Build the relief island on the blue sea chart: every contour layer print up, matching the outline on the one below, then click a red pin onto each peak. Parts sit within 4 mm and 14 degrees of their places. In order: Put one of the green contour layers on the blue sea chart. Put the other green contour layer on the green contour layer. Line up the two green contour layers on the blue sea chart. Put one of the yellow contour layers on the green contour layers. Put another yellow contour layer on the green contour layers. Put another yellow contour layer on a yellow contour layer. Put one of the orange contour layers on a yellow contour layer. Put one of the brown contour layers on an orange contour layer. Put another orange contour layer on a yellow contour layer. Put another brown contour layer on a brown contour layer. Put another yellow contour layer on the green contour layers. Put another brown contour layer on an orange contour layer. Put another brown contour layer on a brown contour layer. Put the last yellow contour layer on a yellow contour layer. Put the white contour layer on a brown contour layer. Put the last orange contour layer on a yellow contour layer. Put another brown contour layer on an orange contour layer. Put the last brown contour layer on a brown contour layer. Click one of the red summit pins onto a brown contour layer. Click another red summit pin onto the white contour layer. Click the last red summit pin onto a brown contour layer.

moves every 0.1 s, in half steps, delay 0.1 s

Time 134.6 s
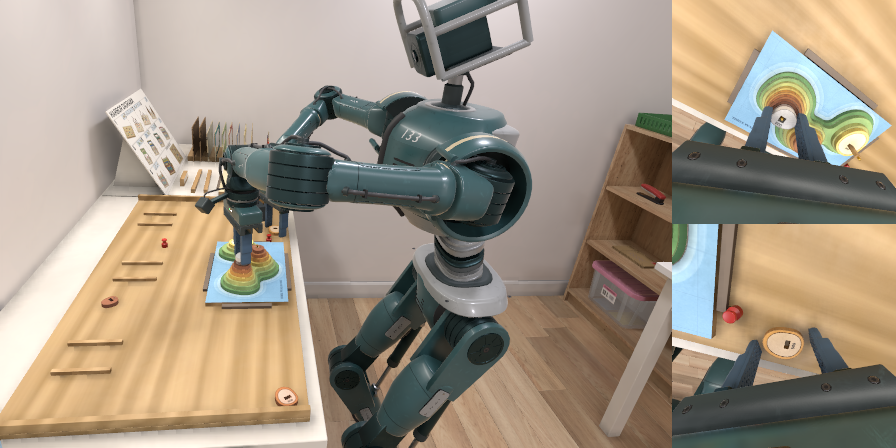C525 R475641532500600499436501577061e505560596 L466623461500600500451500587030e497551394

hold
hold
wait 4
L500504500
L500510500500500500510
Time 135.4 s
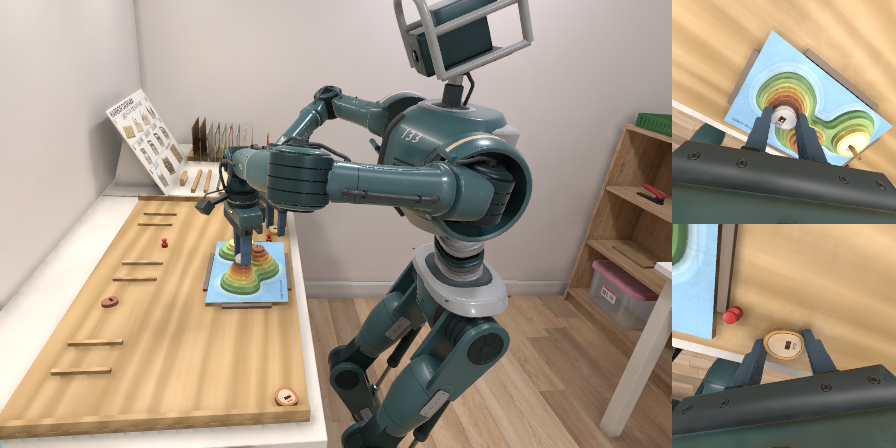C525 R475641532500600499436501577048e505560596 L466624461500600500451500587030e497551394

hold
hold
hold
R500500500 L500498500
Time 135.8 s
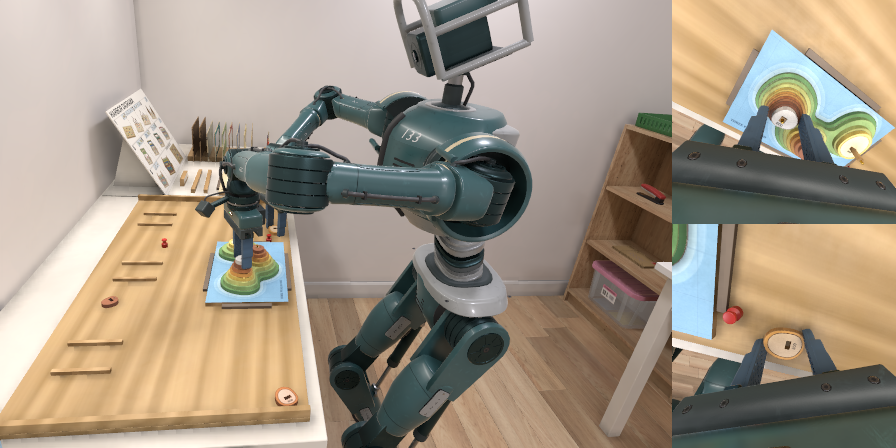C525 R475641532500600499436501577048e505560596 L466625461500600500451500587040e497552394

R498486494500508500500 L500482498
R494468486500518500500 L504466492500506500507
R487458468500538500500 L515464464500522500500
R481456454500556500500 L527476433500538500500e533482435
